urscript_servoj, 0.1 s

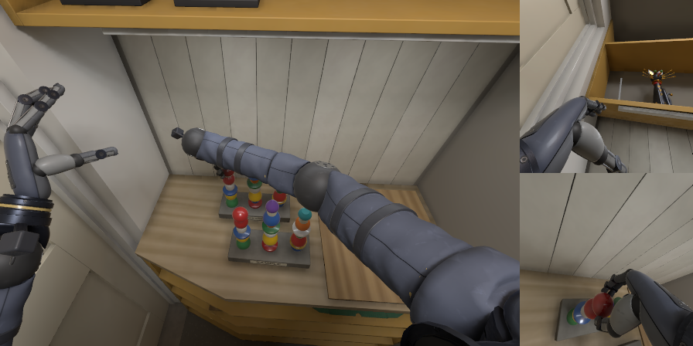R joints 66 -2 -73 48 23 -91 97, 674 -51 221, 1 0 -100, 66 -75 0, 41, tips 14 18 125, 24 74 125, 6 74 125, -10 43 56, -22 42 51. L joints 4 34 -4 132 -11 -10 89, 516 182 555, 72 -69 -3, -41 -39 -82, 96, tips 15 12 123, 21 -106 124, 4 -106 125, -13 -107 122, -28 -104 102. Torso joints 895. Camera 125 -20 786, 66 -17 -73, -25 -97 0
servoj([1.1440, -0.0276, -1.2704, 0.8461, 0.4076, -1.5805, 1.6976]) # right
rq_move(147) # right
set_thumb([0.014, 0.018, 0.125]) # right
set_index([0.024, 0.074, 0.125]) # right
set_middle([0.006, 0.074, 0.125]) # right
set_ring([-0.010, 0.043, 0.056]) # right
set_little([-0.022, 0.042, 0.051]) # right
servoj([0.0644, 0.5908, -0.0778, 2.2980, -0.1937, -0.1817, 1.5478]) # left
rq_move(0) # left
set_thumb([0.015, 0.012, 0.123]) # left
set_index([0.021, -0.106, 0.124]) # left
set_middle([0.004, -0.106, 0.125]) # left
set_ring([-0.013, -0.107, 0.122]) # left
set_little([-0.028, -0.104, 0.102]) # left
set_torso([0.895])

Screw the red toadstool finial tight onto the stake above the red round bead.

servoj([1.1355, 0.0944, -1.3116, 1.0236, 0.4532, -1.4572, 1.5097]) # right
rq_move(142) # right
set_thumb([0.013, 0.017, 0.125]) # right
set_index([0.024, 0.076, 0.125]) # right
set_middle([0.006, 0.075, 0.125]) # right
set_little([-0.022, 0.042, 0.050]) # right
servoj([0.0652, 0.5873, -0.0818, 2.2974, -0.1967, -0.1823, 1.5451]) # left
set_torso([0.896])
